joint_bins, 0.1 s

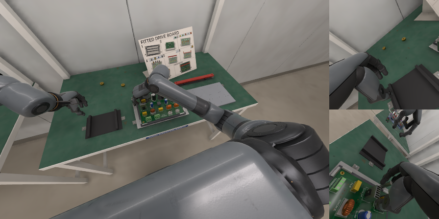R joints 24 33 -32 116 51 -73 -26, 532 -48 76, 18 -2 -98, 27 96 3, 23, tips 17 19 123, 26 74 125, 6 43 71, -13 40 64. L joints 67 91 -71 117 -113 51 -129, 527 229 149, 0 0 -100, -100 6 0, 35, tips 17 -21 124, 26 -72 125, 6 -72 125, -13 -40 66. Torso joints 648. Base. Head -21 56. Camera 116 -26 578, 52 -20 -83, -36 -93 0

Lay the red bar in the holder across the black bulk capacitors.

130 128 130 129 130 125 129 62 128 128 128 128 128 128 128 128 128 128 128 128 128 128 128 128 128 128 128 92 128 128 128 128 128 128 128 128 128 128 128 128 128 128 128 128 128 128
